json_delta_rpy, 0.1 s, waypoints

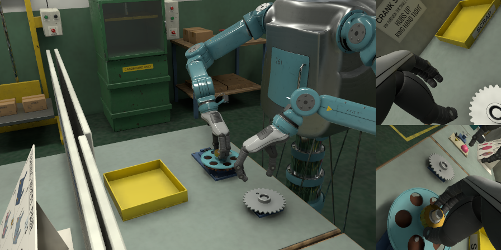R 395 22 75, 0 -1 -100, 5 100 -1, 35, tips 15 23 124, 21 74 125, 4 71 124. L 424 284 142, 0 0 -100, -97 26 0, 52, tips 15 -13 124, 21 -80 126, 4 -81 125. Base. Camera 880 950 624, -34 -85 -39, -92 39 -3

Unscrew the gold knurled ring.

{"right": {"position": {"x": -0.6, "y": -1.6, "z": -1.0}, "rotation": {"roll": -0.1, "pitch": 0.1, "yaw": 35.2}, "grip": 0.21, "thumb": {"thumb_x": 1.8, "thumb_y": 16.1, "thumb_z": -4.0}, "index": {"index_x": -0.6, "index_y": -13.7, "index_z": -2.5}, "middle": {"middle_x": 0.3, "middle_y": -3.5, "middle_z": -0.8}}, "left": {"position": {"x": -0.3, "y": -0.1, "z": 0.2}, "rotation": {"roll": 0.0, "pitch": -0.2, "yaw": 0.4}, "thumb": {"thumb_x": 0.0, "thumb_y": 0.2, "thumb_z": 0.0}, "index": {"index_x": 0.0, "index_y": -0.6, "index_z": 0.0}, "middle": {"middle_x": 0.0, "middle_y": -0.4, "middle_z": -0.1}}, "base": {"forward": -0.2, "left": -0.1, "turn_left": 0.0}}
